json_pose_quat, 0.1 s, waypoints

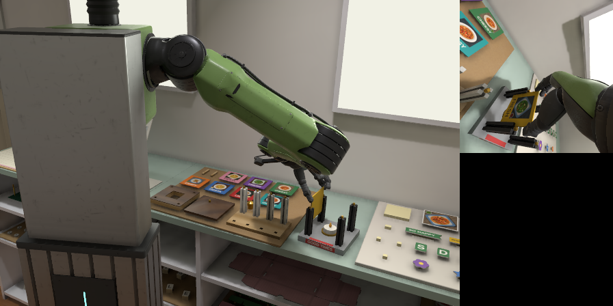R 318 -501 144, -24 -49 -84, 85 -52 6, 80, tips 15 -1 125, 24 96 125, 6 93 126, -10 41 59. Base. Camera -831 -370 685, 93 11 -35, 12 -99 1
{"arm": {"position": [0.318, -0.501, 0.144], "rotation": [0.163, 0.842, 0.460, -0.231], "gripper": 0.080, "thumb": [0.015, -0.001, 0.125], "index": [0.024, 0.096, 0.125], "middle": [0.006, 0.093, 0.126], "ring": [-0.010, 0.041, 0.059]}, "base": [0.000, 0.000, 0.000]}

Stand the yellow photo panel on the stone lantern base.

{"arm": {"position": [0.318, -0.501, 0.133], "rotation": [0.154, 0.845, 0.462, -0.219], "gripper": 0.066, "thumb": [0.015, 0.006, 0.125], "index": [0.023, 0.090, 0.126], "middle": [0.006, 0.092, 0.126]}, "base": [0.000, 0.000, -0.001]}
